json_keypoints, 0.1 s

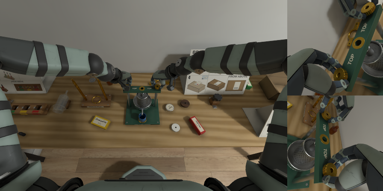R 534 -73 214, -1 0 -100, 62 79 0, 22, tips 12 22 104, 20 56 105, 5 56 104, -8 34 49. L 533 87 215, -1 0 -100, -91 41 1, 22, tips 13 -21 104, 20 -56 105, 4 -56 105, -8 -34 50. Base. Head 0 54. Camera 128 -1 695, 59 0 -81, 0 -100 0
{"right": {"points": [534.9, -72.5, 334.2, 521.4, -88.9, 214.3, 547.2, -56.2, 214.1], "thumb": [11.6, 21.9, 104.0], "index": [20.2, 56.2, 105.1], "middle": [5.1, 56.1, 104.4], "ring": [-8.2, 33.8, 49.4]}, "left": {"points": [534.3, 86.7, 334.7, 514.1, 95.7, 214.9, 552.3, 78.4, 214.5], "thumb": [13.4, -21.2, 104.2], "index": [19.9, -55.5, 105.4], "middle": [4.5, -55.6, 105.0], "ring": [-8.1, -33.9, 49.9]}, "base": [0.0, 0.0, 0.000], "head": [0.000, 0.943]}

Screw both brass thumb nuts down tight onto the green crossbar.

{"right": {"points": [535.4, -70.7, 334.7, 523.3, -77.3, 214.7, 547.6, -66.3, 214.6], "thumb": [15.6, 43.9, 96.0], "index": [18.9, 44.3, 101.2], "middle": [4.9, 46.2, 100.5], "ring": [-8.2, 34.8, 48.0]}, "left": {"points": [534.4, 86.4, 334.9, 525.2, 98.0, 215.1, 541.8, 76.4, 214.8], "thumb": [13.4, -34.2, 101.2], "index": [18.9, -48.5, 103.4], "middle": [5.5, -49.6, 103.1], "ring": [-8.1, -34.9, 47.9]}, "head": [0.001, 0.940]}
